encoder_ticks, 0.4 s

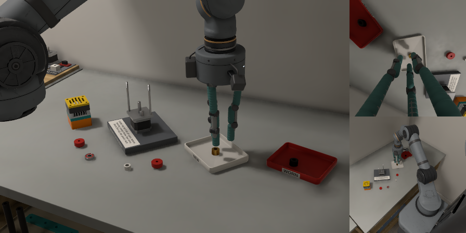R joints 44 -23 52 85 -14 49 -120, 578 -269 51, 1 -2 -100, -100 5 -1, 30. Torso joints 816. Base. Camera -217 -584 535, 78 42 -46, 46 -89 -3
2551,1785,2639,3019,1891,2603,680,30,816,0,0,2048

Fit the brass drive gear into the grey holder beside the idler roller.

2557,1761,2651,3026,1897,2596,596,30,816,0,0,2048
